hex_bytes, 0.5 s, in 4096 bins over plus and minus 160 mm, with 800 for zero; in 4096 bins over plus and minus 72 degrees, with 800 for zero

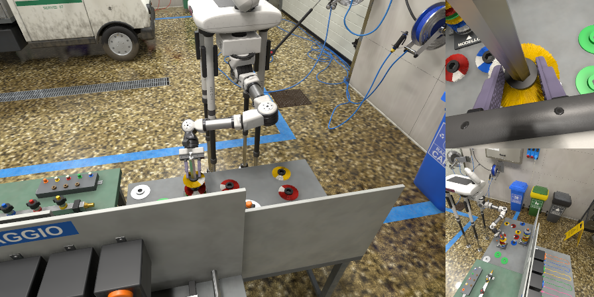R -148 885 863, 9 62 -78, -99 0 -11, 42. Base. Camera 1079, -1 65 76, 100 2 0

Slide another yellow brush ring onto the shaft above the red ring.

66F801939800800800576800800800
